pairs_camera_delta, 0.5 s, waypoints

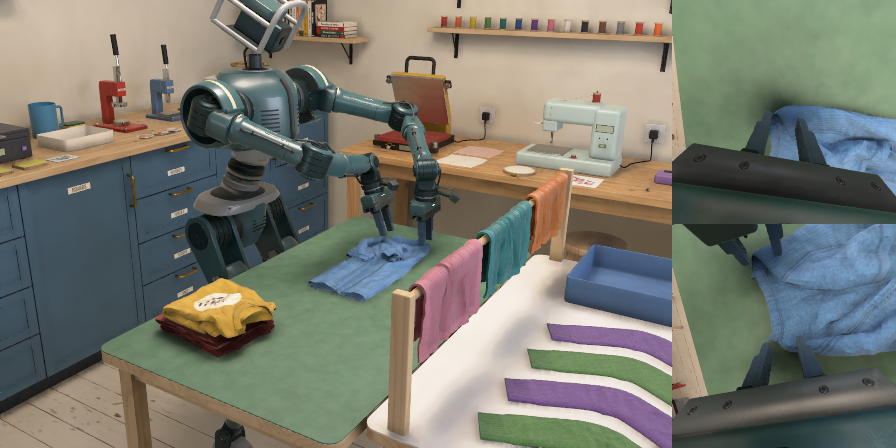R 153 17 2100, 30 94 18, -54 32 -78, 34. L 264 42 2040, 4 94 34, -54 31 -79, 33. Base. Camera 1534, 0 -94 -33

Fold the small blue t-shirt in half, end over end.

R: position x=-10 y=-43 z=-28 rotation rx=+0.0 ry=+0.0 rz=-0.3 | L: position x=-7 y=-43 z=-28 rotation rx=+0.0 ry=-0.1 rz=+0.0 | base forward=+0 left=+0 turn_left=+0.0
